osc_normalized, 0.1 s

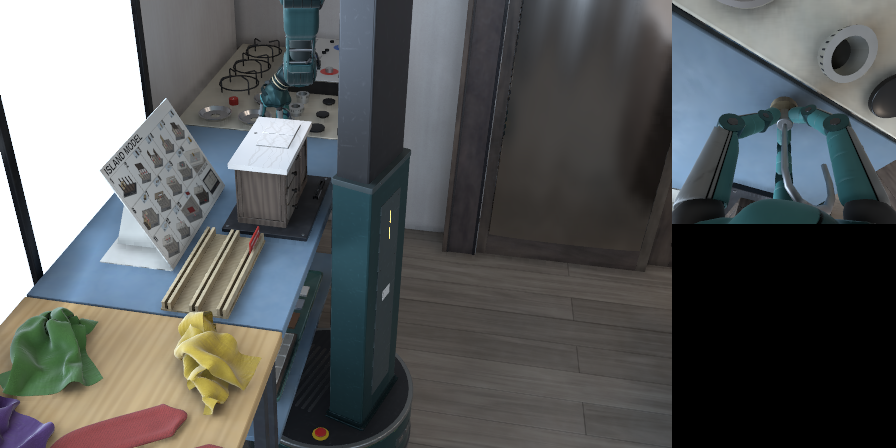R 389 -358 34, 0 0 -100, -95 -30 0, 13, tips 0 -14 152, 13 7 151, -13 8 152. Base. Camera -822 1538 1120, 39 -75 -54, -88 -47 1

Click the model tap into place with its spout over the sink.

[0.001, 0.003, 0.022, 0.000, 0.000, 0.000, 0.68, 0.000, 0.000, 0.000, 0.000, 0.000, 0.000, 0.000, 0.000, 0.000, 0.000, 0.000, 0.000]
